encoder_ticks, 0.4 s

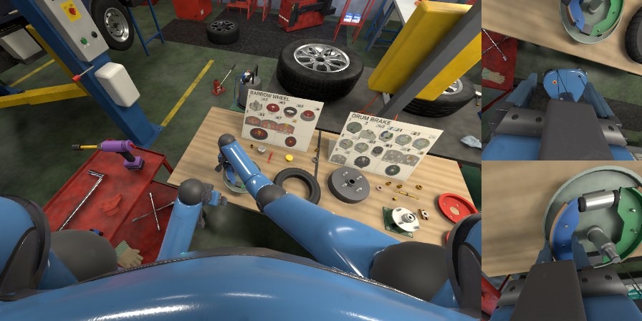R joints -32 35 51 0 -86 48, 554 75 88, 1 0 -100, -28 -96 0, 38. L joints -20 -17 142 0 -109 9, 334 123 220, 25 -9 -96, -19 -98 4, 94. Torso joints 840. Base. Camera 99 2 892, 53 2 -85, 3 -100 0
1688,2451,2623,2043,1072,2591,38,1821,1851,3659,2050,808,2154,94,840,0,0,2048

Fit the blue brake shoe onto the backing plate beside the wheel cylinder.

1686,2460,2591,2043,1097,2593,0,1822,1851,3658,2050,808,2154,94,840,0,0,2048
